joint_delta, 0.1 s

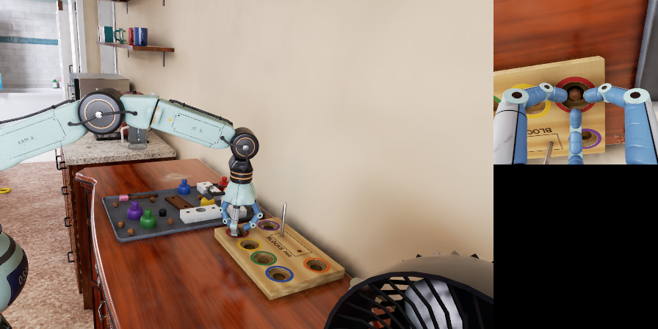R joints 9 54 48 1 72 -72, 660 -101 991, -1 0 -100, 45 89 0, 27, tips 0 -22 133, 19 11 133, -19 11 133. Torso joints 308. Base. Camera 394 -999 1480, 28 91 -30, 96 -28 6

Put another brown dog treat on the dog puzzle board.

R500497498500505500501t500499500i500500500m499501500
